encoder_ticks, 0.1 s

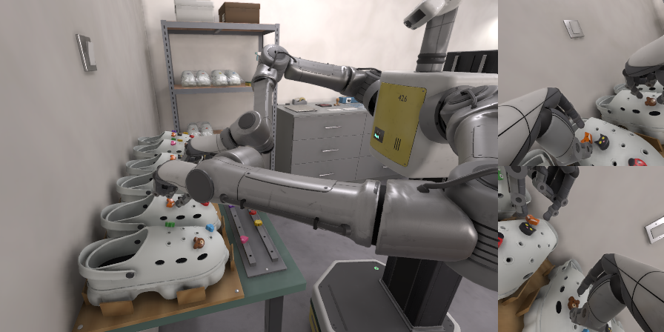R joints 105 24 -113 98 37 -76 103, 739 42 124, 42 -32 -85, 91 19 38, 14, tips 15 29 134, 17 71 136, 7 47 72, -11 44 64. L joints 59 67 -57 88 -103 20 -158, 754 218 139, 38 -37 -85, -84 25 -49, 16, tips 15 -28 134, 17 -72 136, 7 -48 70, -11 -46 63. Torso joints 614. Camera 586 733 430, -3 -92 -39, -100 3 -1
3240,2320,760,3158,2474,1187,3221,14,15,29,134,17,71,136,7,47,72,-11,44,64,2717,2813,1395,3053,874,2277,251,16,15,-28,134,17,-72,136,7,-48,70,-11,-46,63,614

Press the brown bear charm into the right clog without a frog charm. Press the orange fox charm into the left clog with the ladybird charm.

3249,2326,753,3150,2447,1207,3230,14,15,30,134,16,72,136,7,45,77,-11,43,70,2710,2809,1415,3047,832,2249,281,15,15,-29,134,17,-73,136,7,-47,76,-11,-45,69,612
